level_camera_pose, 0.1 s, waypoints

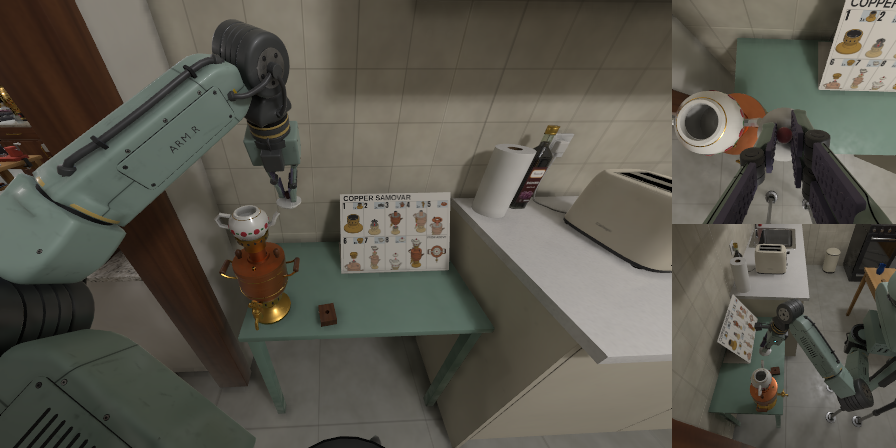R -107 216 444, -1 92 40, 100 -2 6, 13. Base. Camera 649, 0 57 82, 100 0 0
R473554361499592540600498506013 B500500500

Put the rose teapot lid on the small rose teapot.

R460552362497591541600500507000
